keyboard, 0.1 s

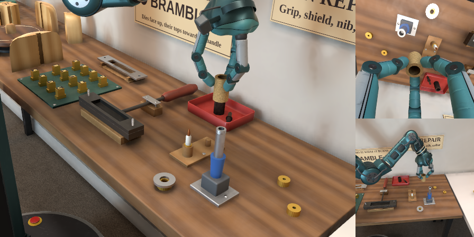R 96 289 688, 0 100 0, -45 0 89, 23, tips 0 -20 152, 17 10 152, -17 10 152. Base. Camera 507, 2 48 88, 100 -5 0

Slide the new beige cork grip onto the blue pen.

> f5 s13 x15
